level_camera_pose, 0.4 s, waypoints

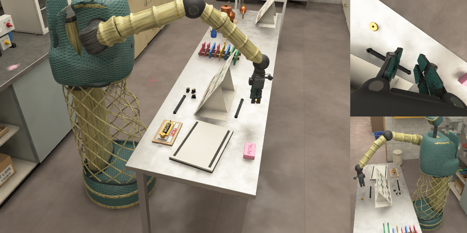R 453 1034 1558, 0 100 0, -5 0 -100, 40. Base. Camera 1149, 0 60 80, 100 1 0
R613758639500600500495500400040 B500500500

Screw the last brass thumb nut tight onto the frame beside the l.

R631771675501600500537499407040
